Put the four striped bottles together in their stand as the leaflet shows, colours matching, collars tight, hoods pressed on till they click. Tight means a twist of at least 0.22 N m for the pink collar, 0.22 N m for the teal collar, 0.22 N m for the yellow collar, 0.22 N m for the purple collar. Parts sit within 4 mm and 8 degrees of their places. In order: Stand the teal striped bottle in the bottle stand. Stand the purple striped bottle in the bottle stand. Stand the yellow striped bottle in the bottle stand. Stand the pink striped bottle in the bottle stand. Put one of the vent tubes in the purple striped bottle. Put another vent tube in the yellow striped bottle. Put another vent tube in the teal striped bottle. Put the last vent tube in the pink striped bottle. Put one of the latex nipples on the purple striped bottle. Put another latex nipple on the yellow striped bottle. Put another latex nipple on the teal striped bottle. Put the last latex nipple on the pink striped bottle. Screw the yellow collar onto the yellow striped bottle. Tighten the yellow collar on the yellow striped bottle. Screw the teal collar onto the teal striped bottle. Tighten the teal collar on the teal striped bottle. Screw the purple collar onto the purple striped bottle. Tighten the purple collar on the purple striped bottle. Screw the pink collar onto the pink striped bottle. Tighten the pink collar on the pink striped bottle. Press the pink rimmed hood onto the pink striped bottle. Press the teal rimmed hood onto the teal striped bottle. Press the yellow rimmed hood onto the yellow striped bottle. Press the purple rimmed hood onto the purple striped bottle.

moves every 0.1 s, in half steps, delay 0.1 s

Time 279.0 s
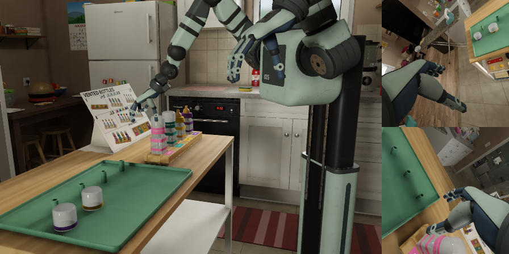C513 R453565547500600501400500502073t513497604i520582606m505582605r491534555e514456551 L528512406501600500597499526081t513510603i518411604m503410605r489410602e557438468

R471558424499492502500e460562479
R470560426500492500500e462568482
R472558427500492500500e464570483
R476554434499492502500e469568484
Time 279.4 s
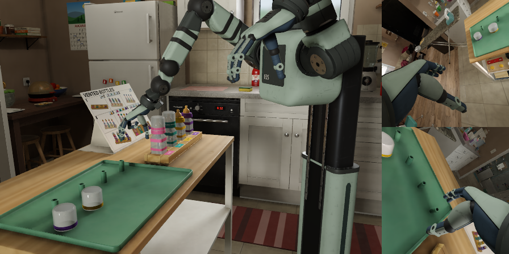C513 R448576533501600501400501496073t513497604i520582606m505582605r491534555e506470547 L529512407500600500597499526081t513510603i518411604m503410605r489410602e557438468

R480546442499494502500e474564490
R483536453499496502500e481554492
R487526467e489542488
R495514482e495526490
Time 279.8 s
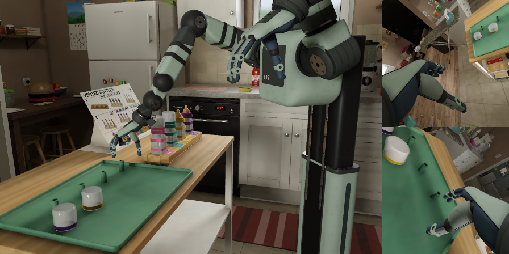C513 R443586521500600500400500493073t513497604i520582606m505582605r491534555e502481545 L528512406501600500597499526081t513510603i518411604m503410605r489410602e558438469

R499504496500498500500e499510496
hold
hold
hold
